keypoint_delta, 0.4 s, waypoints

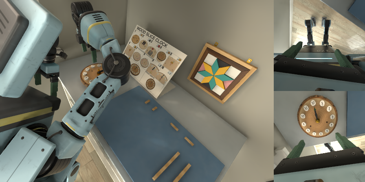R -202 419 627, 0 100 1, 62 1 -78, 105. L -330 448 392, -16 93 -34, 80 -8 -59, 110. Base. Camera 624, 9 73 68, 99 -12 0

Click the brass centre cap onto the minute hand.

R498497499497500503503500495 L500500500 B500500500
